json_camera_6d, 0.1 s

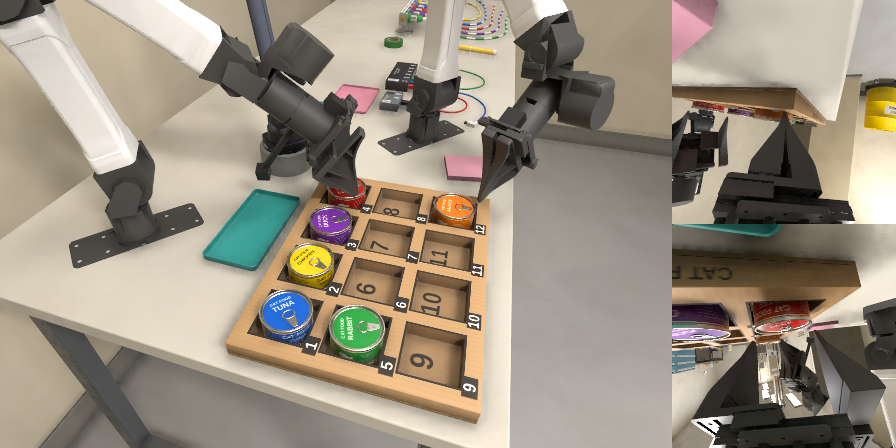R 22 -76 694, 77 46 44, -6 -63 77, 75. L 243 -47 692, -60 80 -1, 65 48 -58, 0. Camera 447, -1 -76 -64
{"right": {"position": [0.022, -0.076, 0.694], "rotation": [-0.634, 0.623, 0.459, -0.060, -0.631, 0.774], "gripper": 0.075}, "left": {"position": [0.243, -0.047, 0.692], "rotation": [0.462, 0.357, 0.812, 0.651, 0.485, -0.584], "gripper": 0.000}}

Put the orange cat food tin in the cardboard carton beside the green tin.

{"right": {"position": [0.057, -0.083, 0.675], "rotation": [-0.613, 0.662, 0.431, -0.137, -0.626, 0.768], "gripper": 0.075}, "left": {"position": [0.243, -0.047, 0.692], "rotation": [0.463, 0.357, 0.812, 0.651, 0.485, -0.584], "gripper": 0.000}}
